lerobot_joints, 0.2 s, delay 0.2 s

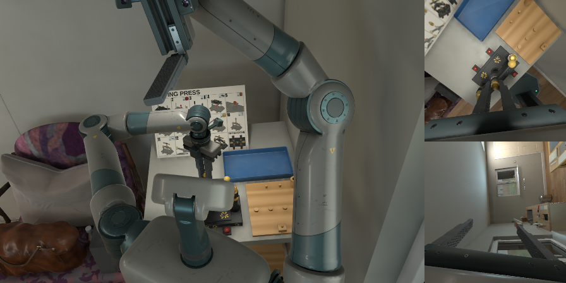R joints 143 -9 -47 64 51 86 53, -3 -6 1904, -93 -35 9, 1 -25 -97, 128. L joints 89 55 -82 122 -86 96 -121, 504 277 1078, 0 0 -100, -14 -99 0, 22. Torso joints 784. Base. Camera -316 -307 2119, 63 41 -66, 49 -87 -7
{"right_j1.pos": 143.4, "right_j2.pos": -8.6, "right_j3.pos": -47.1, "right_j4.pos": 63.5, "right_j5.pos": 50.8, "right_j6.pos": 86.3, "right_j7.pos": 53.0, "right_grip.pos": 100, "left_j1.pos": 89.4, "left_j2.pos": 55.0, "left_j3.pos": -82.4, "left_j4.pos": 122.0, "left_j5.pos": -86.4, "left_j6.pos": 96.2, "left_j7.pos": -121.1, "left_grip.pos": 18, "t1.pos": 783.7, "forward.pos": 0.0, "left.pos": 0.0, "turn_left.pos": 0.0}

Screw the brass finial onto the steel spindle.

{"right_j1.pos": 143.4, "right_j2.pos": -8.6, "right_j3.pos": -47.1, "right_j4.pos": 63.4, "right_j5.pos": 50.7, "right_j6.pos": 86.4, "right_j7.pos": 53.1, "right_grip.pos": 100, "left_j1.pos": 89.1, "left_j2.pos": 54.8, "left_j3.pos": -82.3, "left_j4.pos": 121.8, "left_j5.pos": -86.6, "left_j6.pos": 96.2, "left_j7.pos": -160.2, "left_grip.pos": 0, "t1.pos": 783.2, "forward.pos": 0.2, "left.pos": -0.1, "turn_left.pos": 0.0}
